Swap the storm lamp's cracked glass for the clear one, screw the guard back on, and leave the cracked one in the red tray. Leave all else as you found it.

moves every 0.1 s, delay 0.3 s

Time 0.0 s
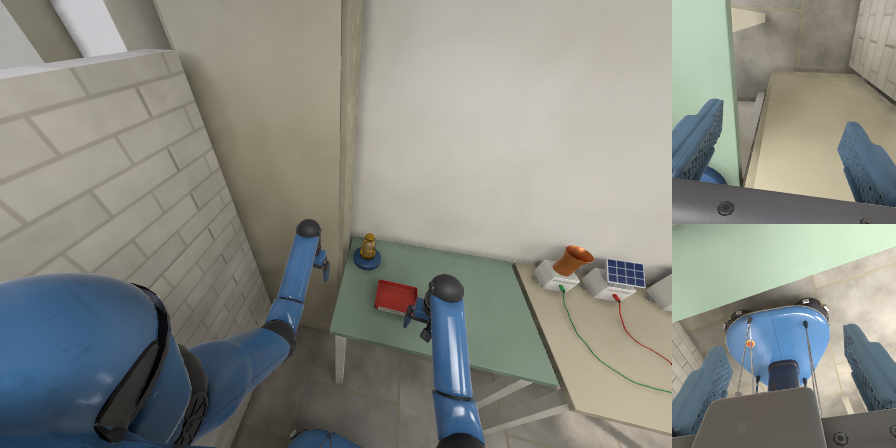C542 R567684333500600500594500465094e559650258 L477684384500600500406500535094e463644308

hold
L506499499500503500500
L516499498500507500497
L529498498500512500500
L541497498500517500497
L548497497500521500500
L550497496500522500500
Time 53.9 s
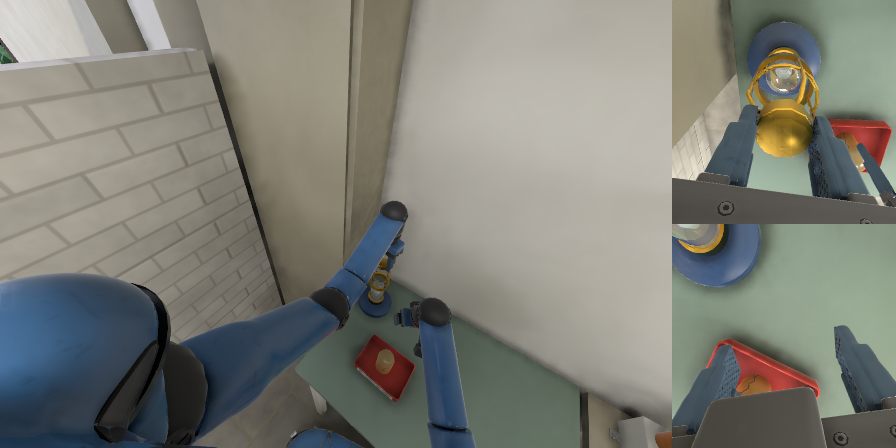C542 R561691343501594534600500496080e556654246 L540664382500600500568500427042e495625319

L500530499
L499534499
L499532499
L500525499
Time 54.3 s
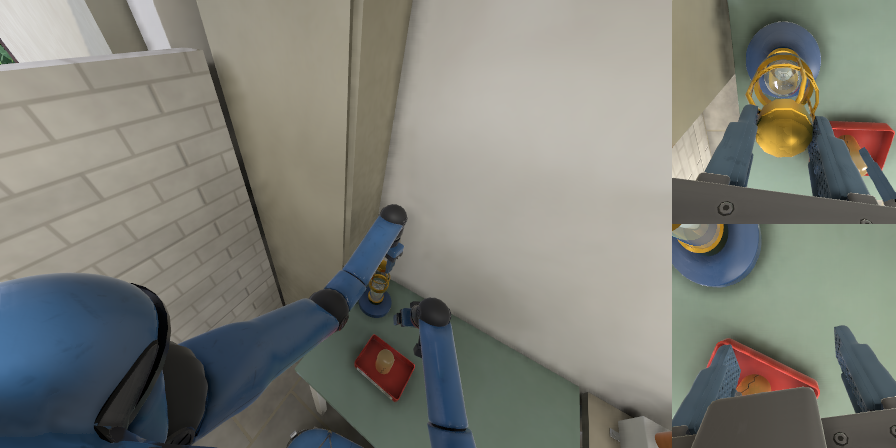C543 R560691343501594534600500496080e556654245 L540669382500600500568500427042e494626319

L500517500
L500513500
L500510500
L500509499500502500500
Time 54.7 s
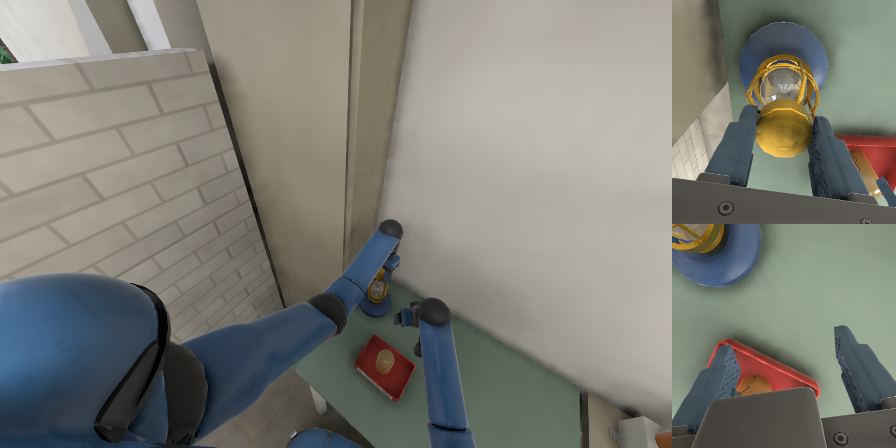C542 R560691343501594534600500496080e556654246 L541683382500600500568500427042e493628317

L500507499500508500500
L499507499500515500500
L499507500500518500500
L500503500499520500500
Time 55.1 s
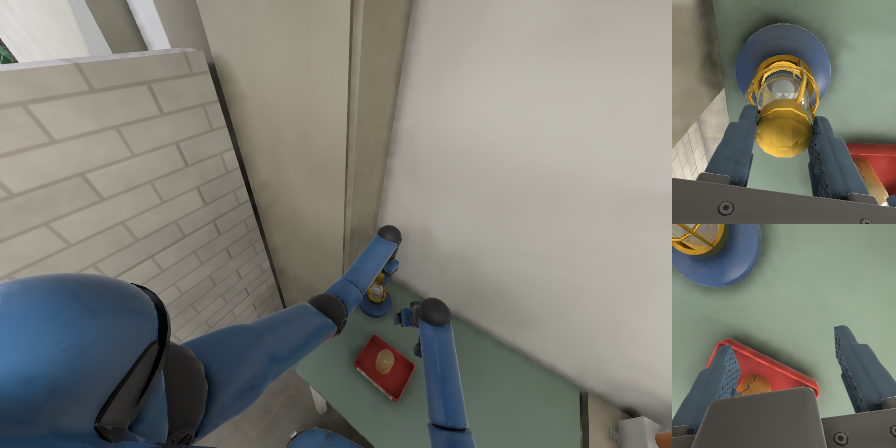C542 R560691344501594534600500496080e556654246 L541688382500600500566500425042e494627318

L500501499500532500500
L500502499500546500500
L500502499500552500500
L500502499500552500500
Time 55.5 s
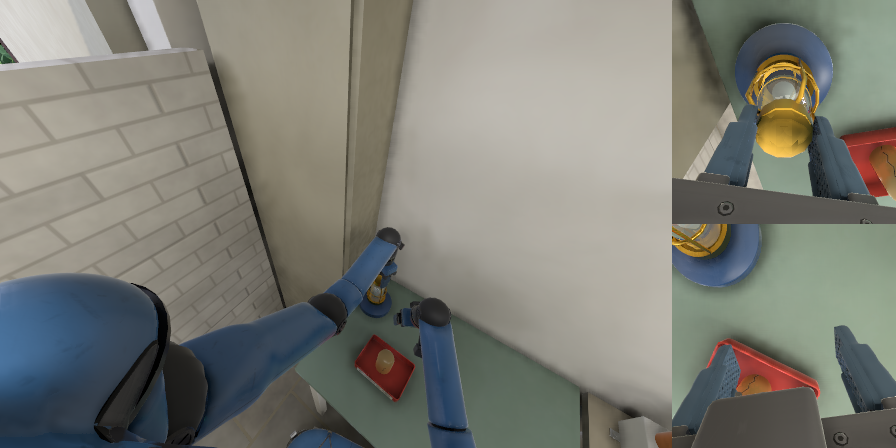C543 R561691343501594534600500496080e556654245 L540690382500600500546500411042e493628317

L500502500500552500500
L500502500500552500500
L500502500500553500500
L500502500500553500500
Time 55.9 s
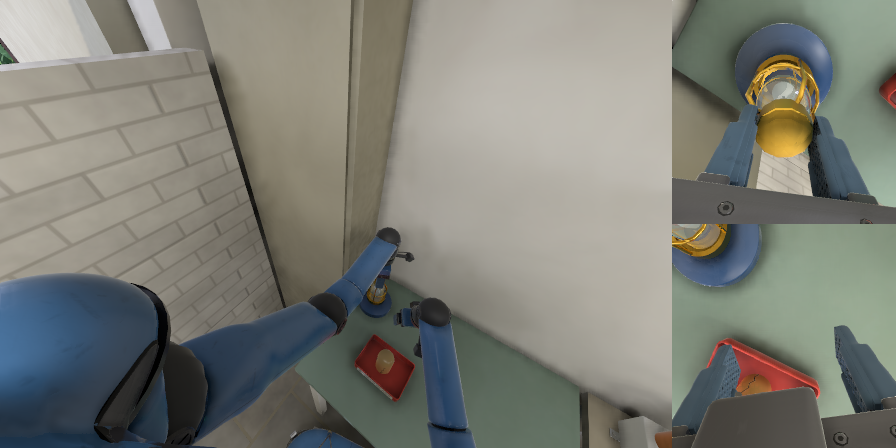C542 R560691343501594534600500496080e556654246 L540690382500600500465500406042e494627318

L500502500500552500500
L500502500500552500500
L500502500500552500500
L500502500500553500500
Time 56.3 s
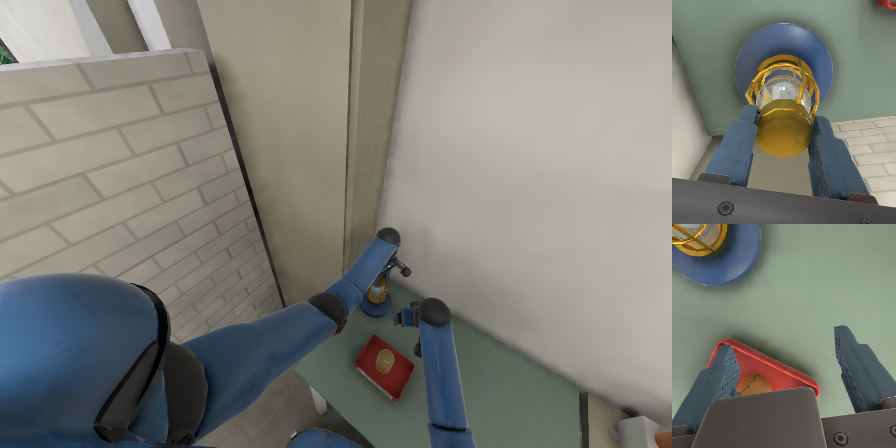C542 R561691344501594534600500496080e556654246 L540690382500600500413500450042e494627318

L501502500500553500500
L501502500500552500500
L500502500500552500500
L500502500500553500500
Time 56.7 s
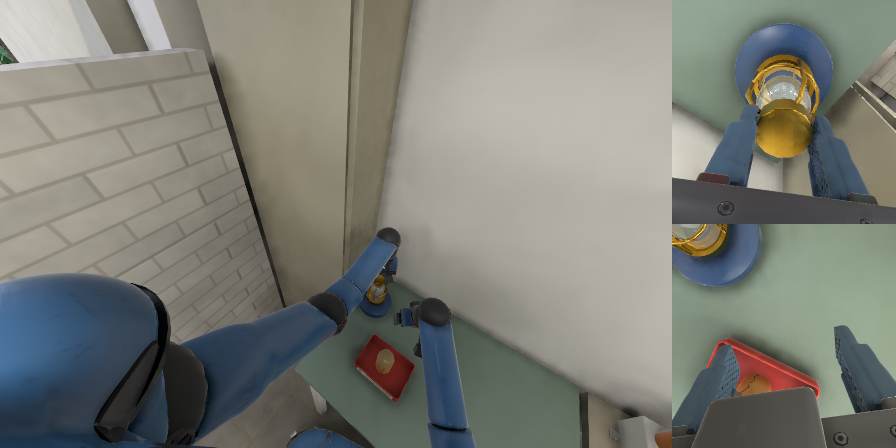C542 R561691344501594534600500496080e556654246 L540690382500600500404500527042e494627318

L500502500500553500500
L500502500500551500500
L500502500500543500500
L501502500500534500500
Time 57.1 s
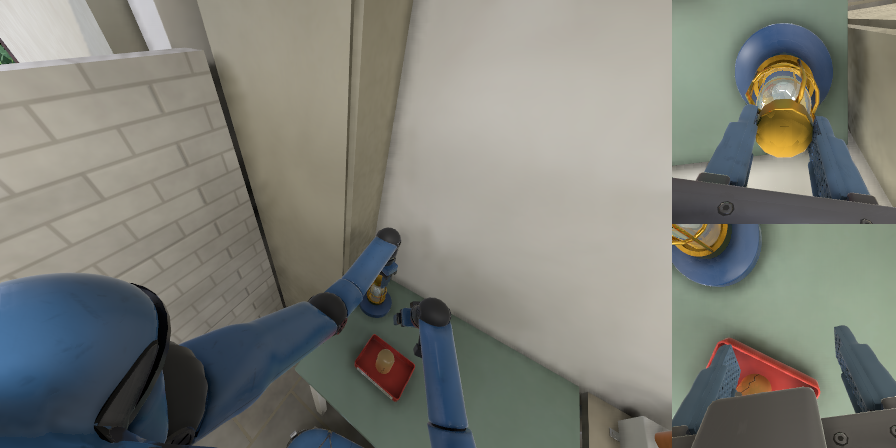C542 R561691344501594534600500496080e556654246 L540690382500600500452500588042e494627318

L501502500500519500500
L500501500500506500500
hold
hold
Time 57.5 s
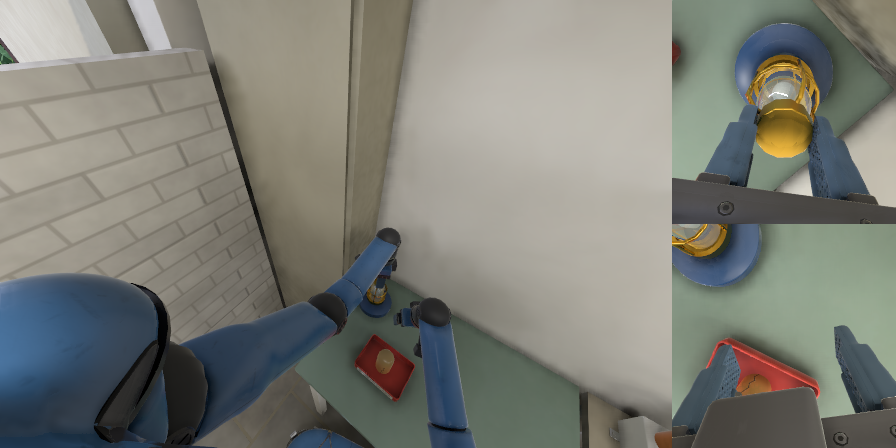C542 R561691344501594534600500496080e556654246 L541690382500600500519500598042e494627318

L501501500500499500514
L501500500500498500500
L500500500500497500500
L500500500500495500500
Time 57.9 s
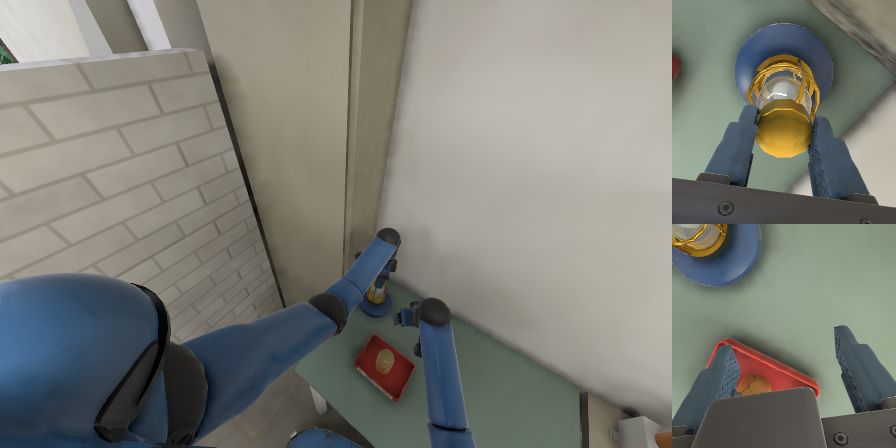C542 R560691343501594534600500496080e556654246 L540690382500600500521500598042e493628318

L501500500500485500500
L500499499500473500500
L500499499500461500500
L500500500500452500500
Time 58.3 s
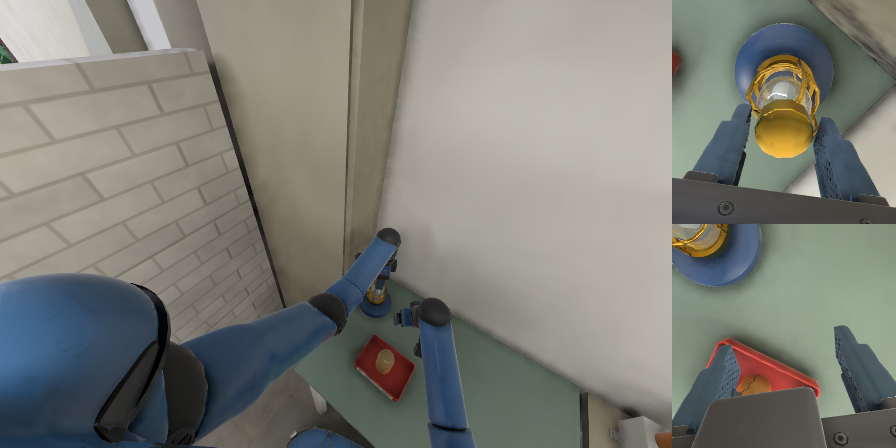C542 R560691343501594534600500496080e556654245 L540690382500600500513500599056e493627318

L500500500500449500500
L500500500500448500500
L500500500500448500500
L500499500500448500500
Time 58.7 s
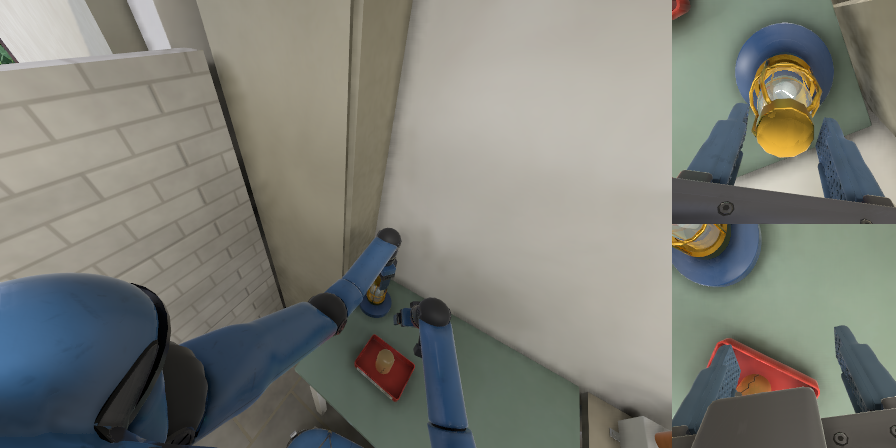C542 R560691343501594534600500496080e556654246 L541690382500600500453500588056e494627318

L499499499500448500500
L499499499500448500500
L500500500500448500500
L500500500501448500500
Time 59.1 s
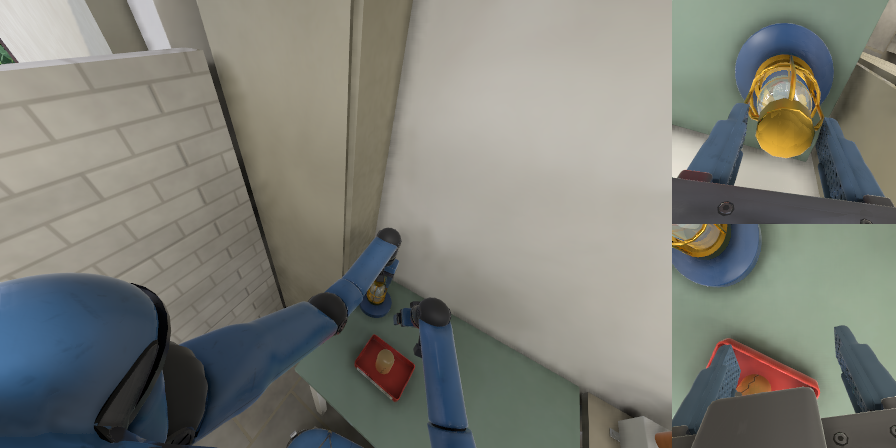C542 R560691343501594534600500496080e556654246 L541690382500600500407500538056e494627318

L500500500501448500500
L500500500500448500500
L500499500500448499500
L500499500500448499500
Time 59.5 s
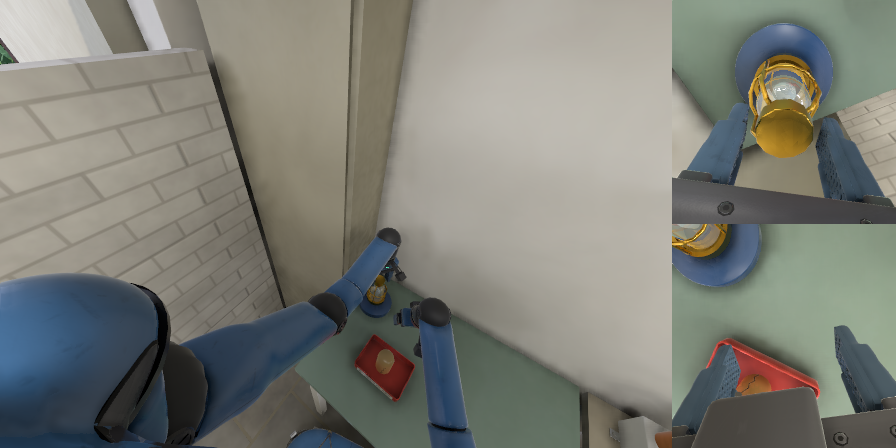C542 R560691343501594534600500496080e556654246 L540690382500600500413500451056e493628317

L500500500500448500500
L500500500500448500500
L500500499500449500500
L500500499500450500500
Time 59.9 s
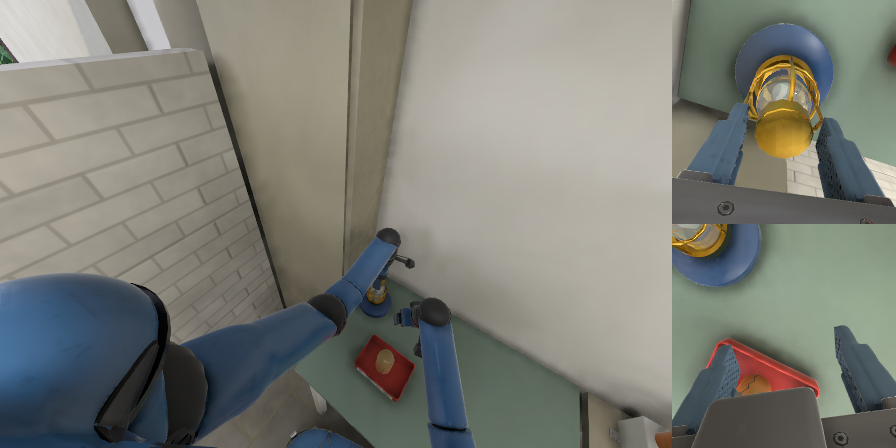C542 R560691343501594534600500496080e556654246 L540690382500600500473500404056e493627318

L500499500500457500500
L500499500500467500460
L500500500500480500460
L500500500500492500460
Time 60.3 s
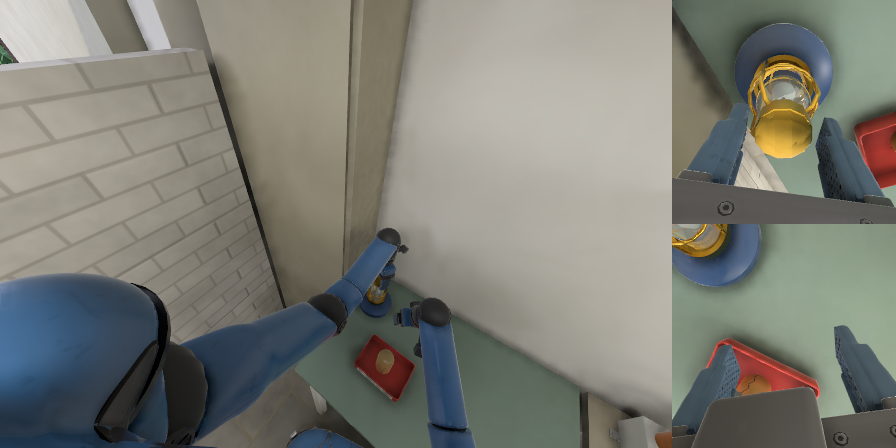C542 R560691343501594534600500496080e556654246 L540690382500600500547500412056e493628317

hold
L500499500500504500500
L500500499500515500460
L500500499500528500490
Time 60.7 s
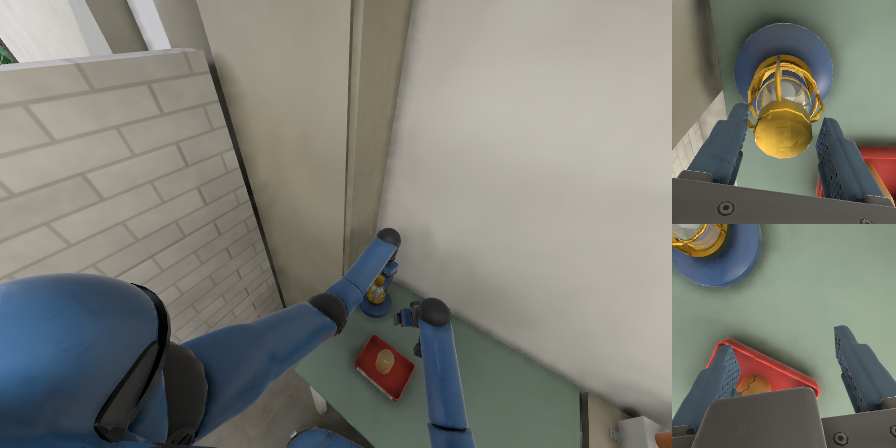C542 R560691343501594534600500496080e556654246 L540690382500600500568500426056e494627318

L500500499500540500490
L500500499500548500490
L500500499500552500500
L500500500500553500500
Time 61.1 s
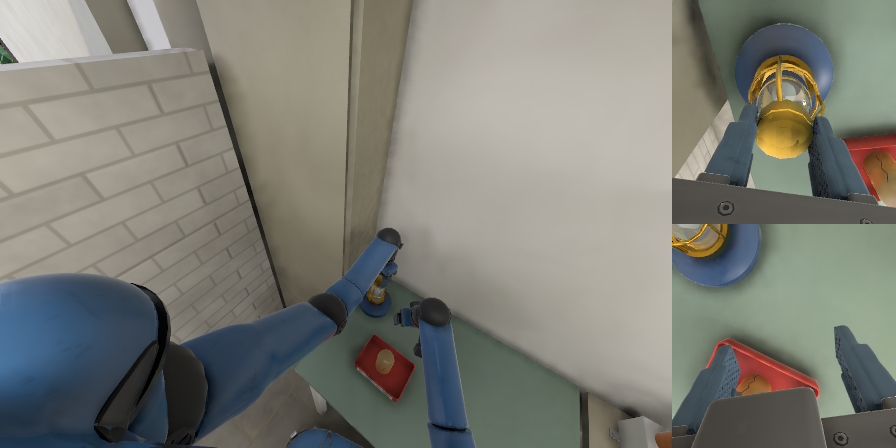C542 R560691343501594534600500496080e556654245 L540690382500600500543500410042e493627317

L500500500500553500500
L500500500500553500500
L500500500500553500500
L500500500500553500500
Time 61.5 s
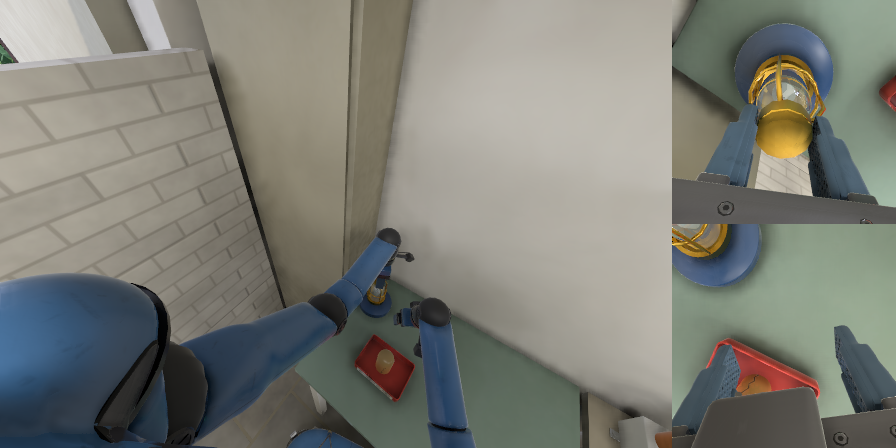C542 R560691343501594534600500496080e556654246 L541690382500600500476500403042e493628317

L500500500500553500500
L500500500500553500500
L500500500500553500500
L500500500500552500500
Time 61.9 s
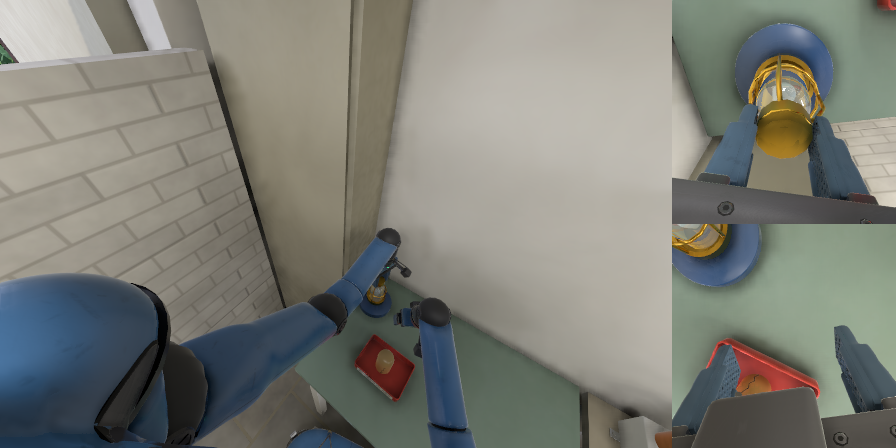C542 R560691343501594534600500496080e556654246 L540691382500600500413500450042e493628318

L500500500500552500500
L501500500500553500500
L501500500500553500500
L501500500500553500500
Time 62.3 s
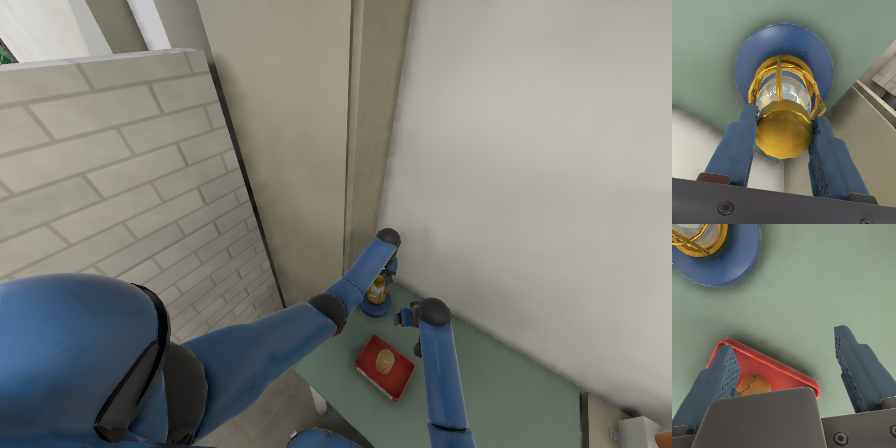C542 R560691343501594534600500496080e556654246 L540691382500600500404500528042e493628318

L501500500500553500500
L501500500500551500500
L501500500500544500500
L501500500500534500514
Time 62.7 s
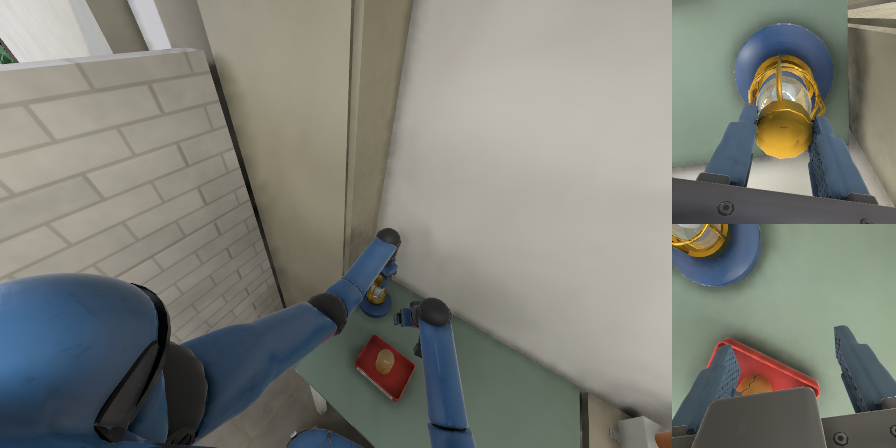C542 R561691343501594534600500496080e556654246 L540691382500600500463500593042e494627318

L501500500500518500500
hold
L501500499500499500500
hold
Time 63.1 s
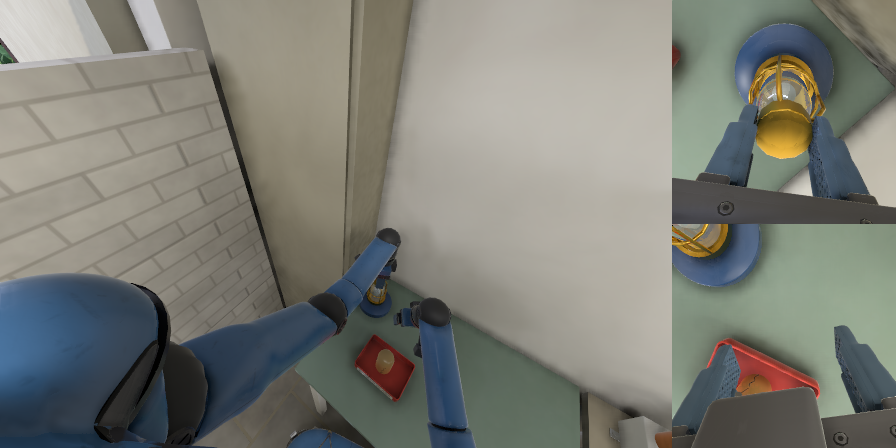C542 R561691343501594534600500496080e556654246 L540691382500600500517500599042e494627318

hold
hold
hold
hold
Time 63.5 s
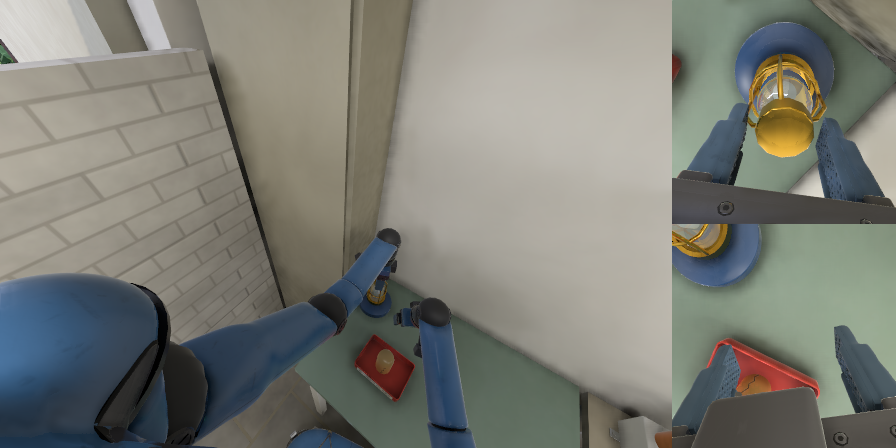C542 R560691343501594534600500496080e556654246 L541691382500600500521500598056e493627318

hold
L500500500500487500500
L500500500500472500500
L500499500500460500500
L500499500500452500500
L500500500500448500500
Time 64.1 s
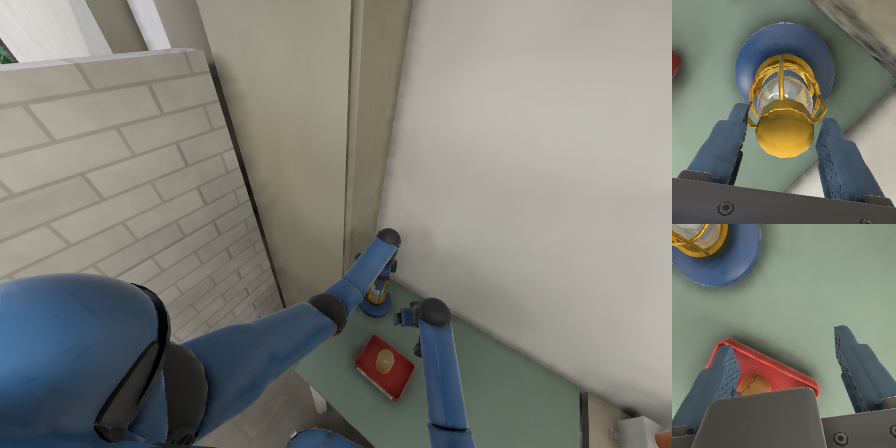C542 R560691343501594534600500496080e556654246 L540691382500600500507500600056e493627318

L500500500500448500500
L500499500500448500500
L500499500500447500500
L500500500500447500500
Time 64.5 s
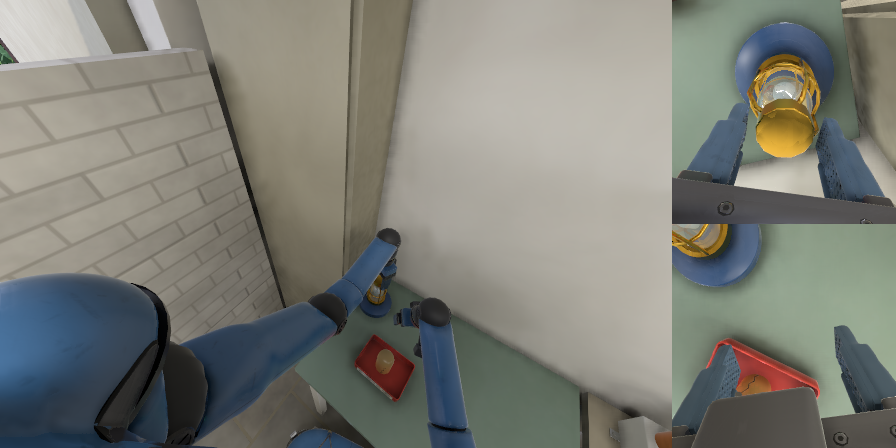C542 R560691343501594534600500496080e556654246 L541691382500600500447500585056e494627318

L499500499500448500500
L499500499500448500500
L500500500500448500500
L500499500500447500500
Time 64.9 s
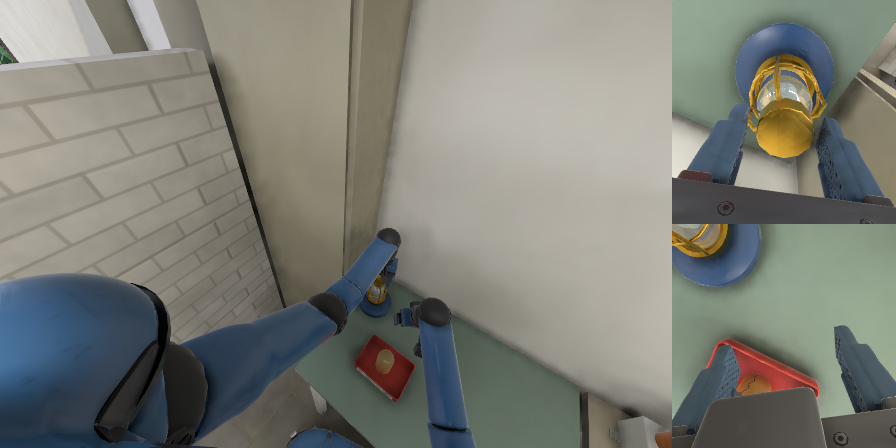C542 R560691343501594534600500496080e556654246 L541691382500600500402500521056e494627318

L500499500500447500500
L500500500500448500500
L500500500500448500500
L500500500500447500500
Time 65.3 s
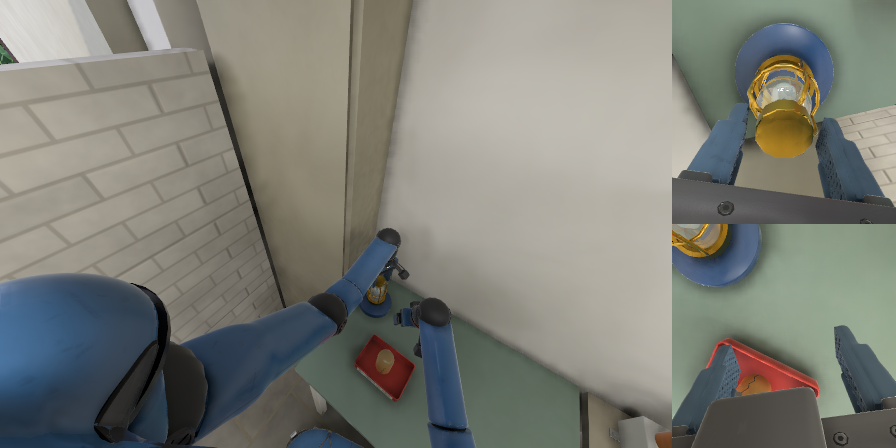C542 R560691343501594534600500496080e556654246 L540691382500600500417500444056e494627318

L500499500500447500500
L500499499500448500500
L500500499500449500500
L500500500500456500500
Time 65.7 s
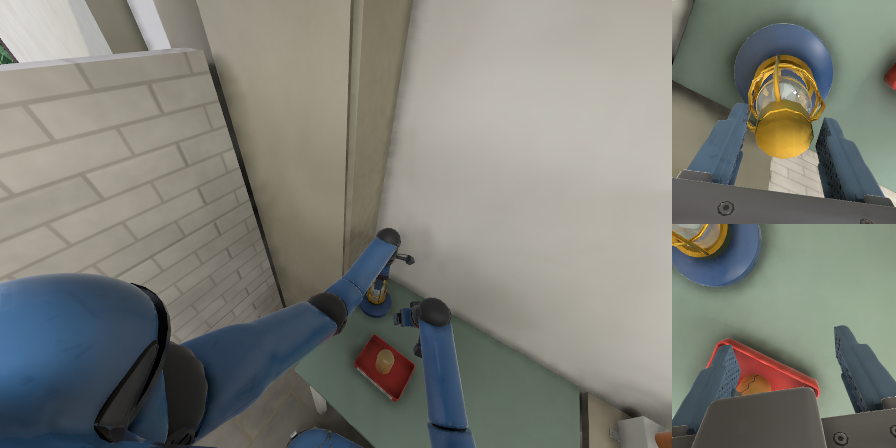C542 R560691343501594534600500496080e556654246 L540691382500600500482500402056e494627318

L500499500501466500460
L500499500501480500460
L500500499500493500460
L500500500
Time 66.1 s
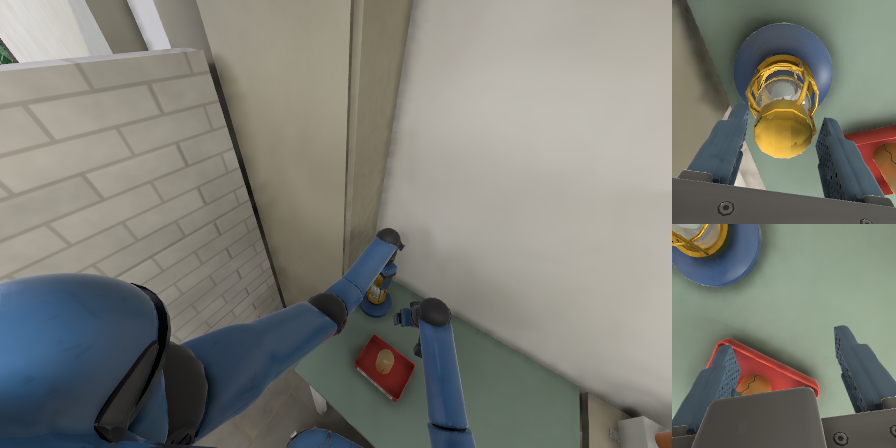C542 R560691343501594534600500496080e556654246 L540691382500600499553499415056e493627318

L500500500500504500460
L500500500500515500490
L500500500500527500490
L500500500500540500490
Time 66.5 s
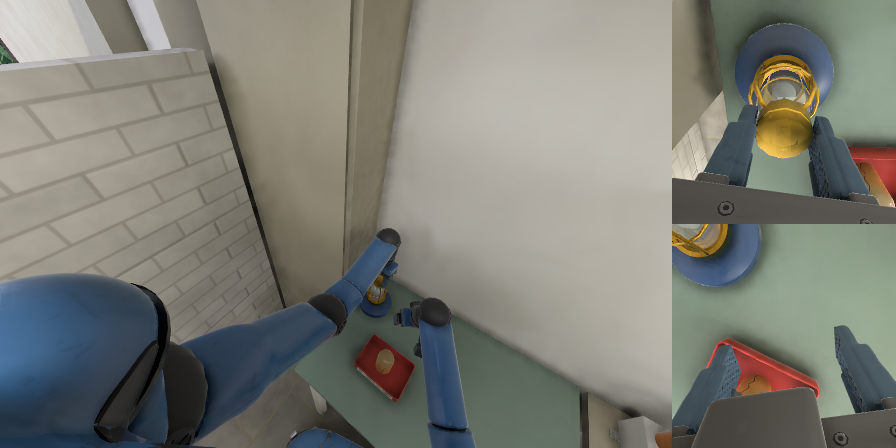C542 R560691343501594534600500496080e556654246 L540691382500600500568500426043e493628317

L500500500500549500500
L500500500500552500500
L500500500500553500500
L500500500500553500500
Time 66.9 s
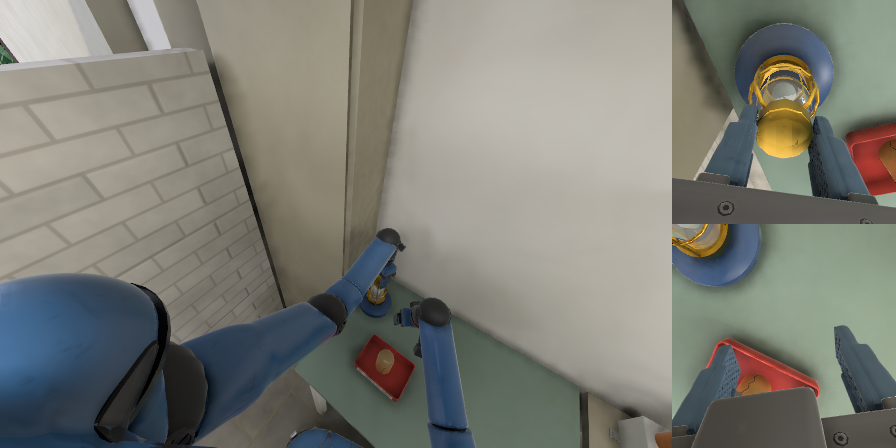C542 R560691343501594534600500496080e556654246 L540691382500600500525500403042e493628318

L500500500500553500500
L500500500500552500500
L500500500500552500500
L500500500500553500500
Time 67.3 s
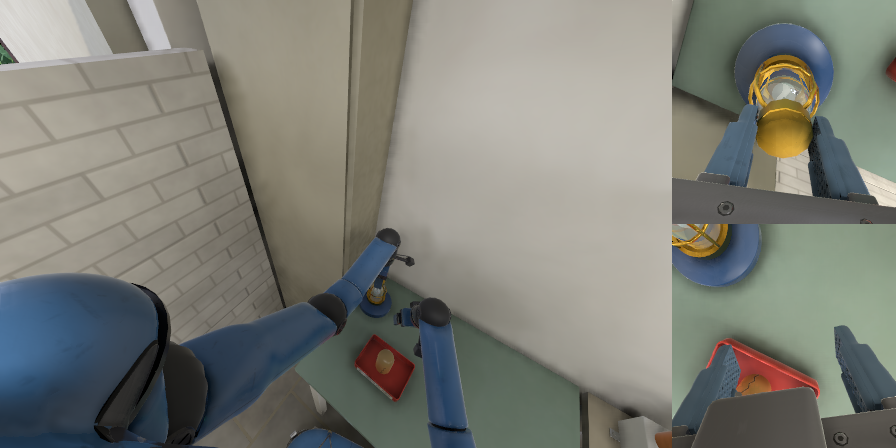C542 R560691343501594534600500496080e556654246 L540691382500600500457500410042e493628318

L500500500500553500500
L500500500500553500500
L500500500500553500500
L500500500500553500500
